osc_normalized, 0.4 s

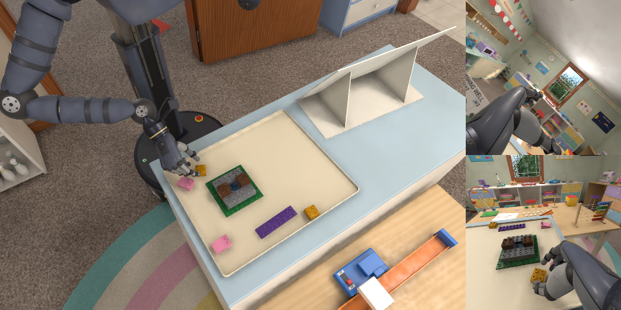R 462 -218 846, 40 46 -79, 75 -66 0, 22, tips 15 21 124, 15 72 125, 6 44 74, -10 40 66, -21 39 60. L 485 212 1283, 52 -86 -1, -84 -51 -18, 96, tips 15 12 123, 21 -106 124, 4 -106 125, -13 -107 122, -28 -104 102. Camera 906 -481 1662, -40 38 -84, 72 70 -3

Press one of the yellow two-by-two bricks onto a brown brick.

[0.026, 0.030, -0.055, 0.000, 0.000, 0.000, 0.74, 0.001, 0.029, 0.000, 0.001, -0.038, 0.000, 0.000, 0.000, 0.000, 0.000, 0.000, 0.000, 0.000, 0.000, 0.000, 0.000, 0.000, 0.000, 0.000, 0.000, 0.000, -1.00, 0.000, 0.000, 0.000, 0.000, 0.000, 0.000, 0.000, 0.000, 0.000, 0.000, 0.000, 0.000, 0.000, 0.000, 0.000]
